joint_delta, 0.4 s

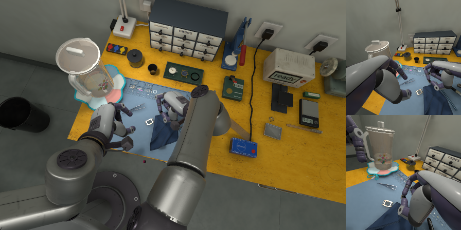R joints 16 37 69 27 62 -52, 554 -314 68, -22 37 -90, 86 51 0, 0, tips 17 39 113, 24 62 114, 5 32 79, -11 28 70. L joints -61 48 89 -62 57 137, 475 -232 172, 22 -36 -91, -84 -55 1, 10, tips 17 -28 137, 24 -74 138, 6 -37 98, -11 -30 88. Camera 355 -356 698, 30 -1 -95, 19 -98 7

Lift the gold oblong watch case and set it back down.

R500501500500500501501t500505498i499493495m500500500r500500500 L495585454496524652500t500500500i500500500m500500500r500500500
